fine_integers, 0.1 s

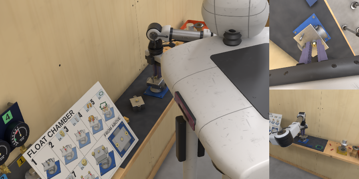R 692 88 95, 0 0 -100, -92 -40 0, 15. Base. Camera -643 449 1004, 80 -14 -58, -25 -96 -10
69193,8815,9548,26236,-17179,-2,1503,0,0,0

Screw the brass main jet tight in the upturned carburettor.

69190,8816,9649,29874,-9543,22,1503,4,-12,0
